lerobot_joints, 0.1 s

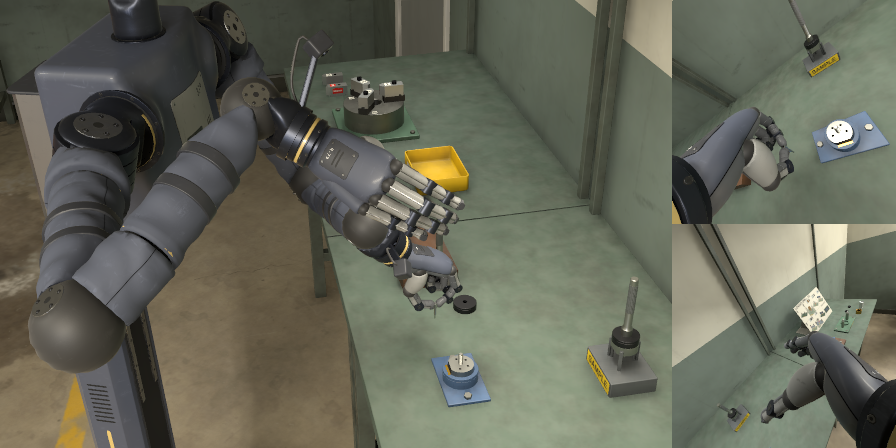R joints 73 70 -45 138 -130 87 -54, 509 -250 506, 63 50 -60, 64 -77 3, 96, tips 15 -12 123, 21 106 124, 4 106 125, -13 107 122, -28 104 102. L joints 26 9 -56 101 -14 -105 81, 486 52 98, 5 4 -100, -84 -53 -6, 0, tips 18 -37 106, 19 -54 108, 7 -45 63, -10 -42 56, -22 -41 51. Torso joints 862. Base. Camera 634 -1154 1023, -21 82 -53, 97 22 -5
{"right_j1.pos": 73.0, "right_j2.pos": 70.0, "right_j3.pos": -45.2, "right_j4.pos": 137.5, "right_j5.pos": -130.2, "right_j6.pos": 86.8, "right_j7.pos": -54.3, "right_grip.pos": 100, "right_thumb_x.pos": 14.9, "right_thumb_y.pos": -12.0, "right_thumb_z.pos": 123.1, "right_index_x.pos": 21.1, "right_index_y.pos": 105.7, "right_index_z.pos": 124.2, "right_middle_x.pos": 3.9, "right_middle_y.pos": 106.3, "right_middle_z.pos": 125.3, "right_ring_x.pos": -12.5, "right_ring_y.pos": 106.7, "right_ring_z.pos": 121.6, "right_little_x.pos": -28.2, "right_little_y.pos": 104.4, "right_little_z.pos": 102.2, "left_j1.pos": 26.5, "left_j2.pos": 9.0, "left_j3.pos": -56.4, "left_j4.pos": 100.6, "left_j5.pos": -14.4, "left_j6.pos": -105.3, "left_j7.pos": 81.0, "left_grip.pos": 0, "left_thumb_x.pos": 17.9, "left_thumb_y.pos": -36.9, "left_thumb_z.pos": 105.5, "left_index_x.pos": 18.8, "left_index_y.pos": -54.2, "left_index_z.pos": 107.7, "left_middle_x.pos": 6.6, "left_middle_y.pos": -45.4, "left_middle_z.pos": 62.9, "left_ring_x.pos": -9.9, "left_ring_y.pos": -42.3, "left_ring_z.pos": 56.1, "left_little_x.pos": -21.7, "left_little_y.pos": -41.1, "left_little_z.pos": 51.1, "t1.pos": 861.8, "forward.pos": 0.0, "left.pos": 0.0, "turn_left.pos": 0.0}

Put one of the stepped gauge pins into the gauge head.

{"right_j1.pos": 73.0, "right_j2.pos": 70.0, "right_j3.pos": -45.2, "right_j4.pos": 137.5, "right_j5.pos": -130.2, "right_j6.pos": 86.7, "right_j7.pos": -54.3, "right_grip.pos": 100, "right_thumb_x.pos": 14.9, "right_thumb_y.pos": -12.0, "right_thumb_z.pos": 123.1, "right_index_x.pos": 21.1, "right_index_y.pos": 105.6, "right_index_z.pos": 124.3, "right_middle_x.pos": 3.9, "right_middle_y.pos": 106.3, "right_middle_z.pos": 125.3, "right_ring_x.pos": -12.6, "right_ring_y.pos": 106.7, "right_ring_z.pos": 121.6, "right_little_x.pos": -28.2, "right_little_y.pos": 104.3, "right_little_z.pos": 102.2, "left_j1.pos": 29.9, "left_j2.pos": 4.9, "left_j3.pos": -58.1, "left_j4.pos": 91.9, "left_j5.pos": -13.0, "left_j6.pos": -98.4, "left_j7.pos": 79.4, "left_grip.pos": 0, "left_thumb_x.pos": 17.8, "left_thumb_y.pos": -41.2, "left_thumb_z.pos": 103.3, "left_index_x.pos": 19.5, "left_index_y.pos": -49.2, "left_index_z.pos": 104.9, "left_middle_x.pos": 6.6, "left_middle_y.pos": -45.0, "left_middle_z.pos": 63.2, "left_ring_x.pos": -10.2, "left_ring_y.pos": -41.7, "left_ring_z.pos": 56.2, "left_little_x.pos": -21.3, "left_little_y.pos": -41.1, "left_little_z.pos": 51.0, "t1.pos": 861.8, "forward.pos": 0.0, "left.pos": 0.0, "turn_left.pos": 0.0}
